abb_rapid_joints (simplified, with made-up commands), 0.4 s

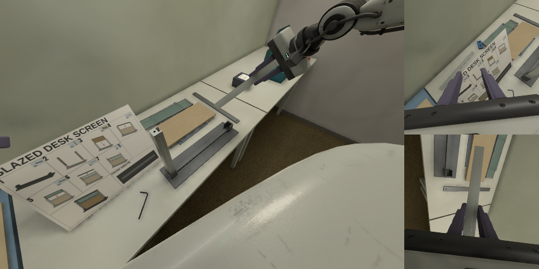R joints 8 126 -19 114 -68 30 -92, 490 -458 322, 63 3 -77, 74 28 62, 27. L joints 66 74 -39 124 -98 79 24, 493 285 359, 61 -24 -75, -37 -93 0, 50. Torso joints 398. Base. Head -28 50. Camera 138 -36 583, 57 -30 -77, -47 -88 0
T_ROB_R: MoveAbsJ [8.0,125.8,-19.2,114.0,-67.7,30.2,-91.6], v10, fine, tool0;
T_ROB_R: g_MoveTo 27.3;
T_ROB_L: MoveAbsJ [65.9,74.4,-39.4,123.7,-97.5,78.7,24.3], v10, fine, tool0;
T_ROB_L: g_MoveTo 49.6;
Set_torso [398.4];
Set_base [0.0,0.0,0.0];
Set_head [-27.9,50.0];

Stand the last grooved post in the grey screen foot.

T_ROB_R: MoveAbsJ [7.8,126.4,-21.2,117.7,-76.8,22.3,-99.8], v40, fine, tool0;
T_ROB_R: g_MoveTo 0.0;
